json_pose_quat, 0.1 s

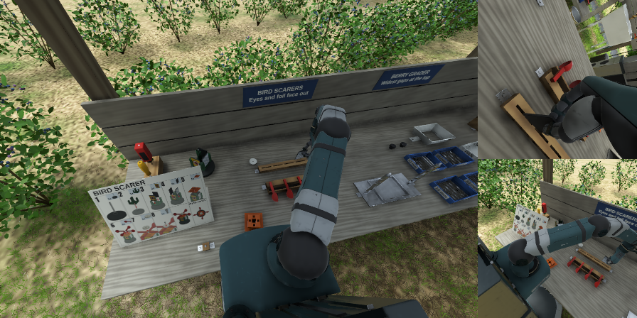R 543 -301 106, 22 35 -91, -97 -3 -25, 0, tips 15 32 125, 21 46 121, 7 47 119. Base. Camera 13 159 852, 59 -10 -80, -17 -98 0
{"arm": {"position": [0.543, -0.301, 0.106], "rotation": [0.209, -0.715, 0.666, 0.038], "gripper": 0.000, "thumb": [0.015, 0.032, 0.125], "index": [0.021, 0.046, 0.121], "middle": [0.007, 0.047, 0.119]}, "base": [0.000, 0.000, 0.000]}

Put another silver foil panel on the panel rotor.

{"arm": {"position": [0.553, -0.265, 0.120], "rotation": [0.246, -0.778, 0.577, 0.033], "thumb": [0.015, 0.044, 0.122], "index": [0.020, 0.041, 0.118], "middle": [0.005, 0.042, 0.116]}}
